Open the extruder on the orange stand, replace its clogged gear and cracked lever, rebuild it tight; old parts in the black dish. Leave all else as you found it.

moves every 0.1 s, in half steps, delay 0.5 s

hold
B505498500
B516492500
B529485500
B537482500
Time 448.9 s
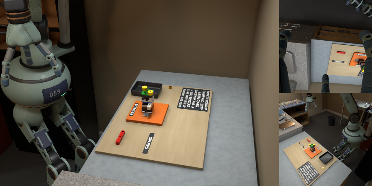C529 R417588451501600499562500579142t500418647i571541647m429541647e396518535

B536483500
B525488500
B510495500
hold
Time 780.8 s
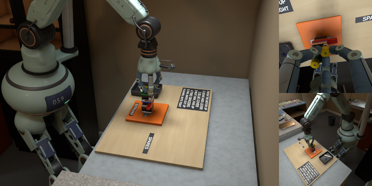C529 R505641512501600500413501451016t500483647i515508647m488508646e440526538

R500498500500500500500
hold
Rt500510496i490491494m509493495
R500498500500496500500t500503498i496497498m503498498
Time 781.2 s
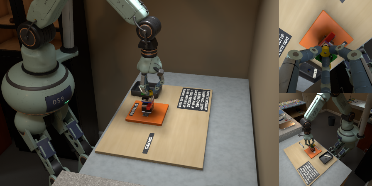C529 R505641513501600500400501510016t500483647i515508647m488507646e440526538

R500498500500492500500t500499500i501501500m499500500
R500498500500482500500t500497500i503502500m497501500
R500498500500468500500t500496500i504502500m496502500
R500500500500436500500
R500502500500404500500
R500502500500388500500t500500499m498501500
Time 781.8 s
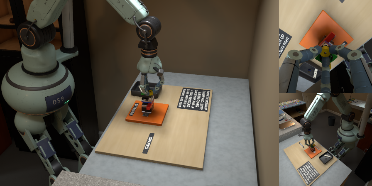C529 R505641513501600500400501509017t500482647i515508647m487508646e440526538

R500500500500388500500i500500499
R500500500500388500500
R500500500500388500500
R500500500499388502500
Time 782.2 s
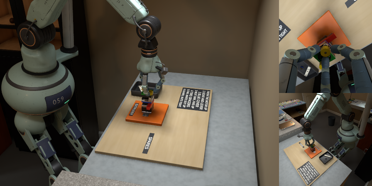C529 R505640513501600499402501481025t500478647i518511647m484509646e440525539

R500500500499386502500
R500500500500386500500
R500500500500390500500
R500500500500386500500
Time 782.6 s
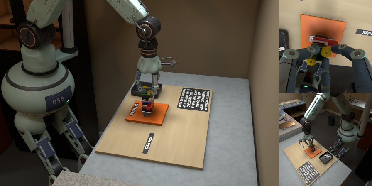C529 R505641513501600500450500413027t500478646i519511647m482510646e440525539

R500500500500388500500
R500500500499388502500
R500500500499388502500
R500500500500388500500
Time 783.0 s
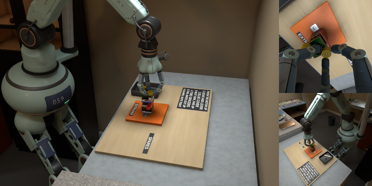C529 R505641513501600499533499405027t500478646i519511646m482510647e440525539

R500500500500388500500
R500500500499390502500
R500500500499388502500
R500500500500386500500
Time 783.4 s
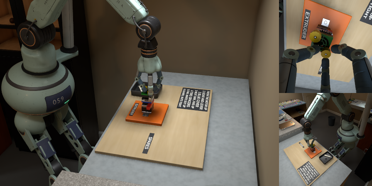C529 R505641513501600499593499464027t500478646i519511646m482510647e440525539

R500500500500388500500
R497500501500388500500
R499500502499390502500
R500500500499386502500
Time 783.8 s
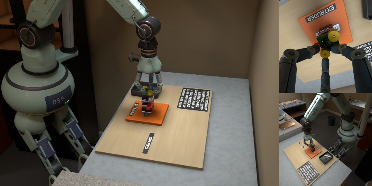C529 R505641513501600499589499546027t500478646i519511646m482510647e440525539

R500500500500388500500
R500500500500386500500
R500500500500396500500
R500500500500436500500
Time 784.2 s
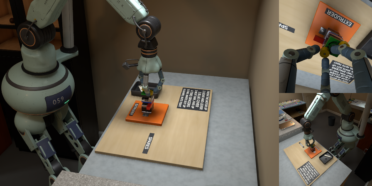C529 R505641513501600500523500597027t500478646i518511646m482510647e440525538

R500500500500476500500
hold
hold
Rt500505500i497498500m504498500
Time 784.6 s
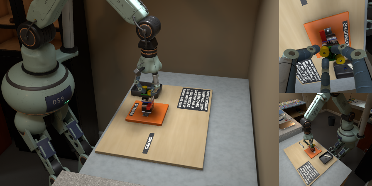C529 R505641513501600500441501581027t500478646i519511646m482510647e440525539

hold
R500502500t500502500i496498500m504498500
Rt500499500i496498500m504497500
Ri496498500m504497500
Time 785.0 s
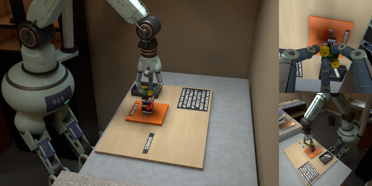C529 R505641513501600500420501560027t500478646i519511646m482510647e440526539

Ri501500500m505497500
Rt500507498i495497498m505497497
Rt500511495i489494494m510494493
Rt500511495i488493494m511494493
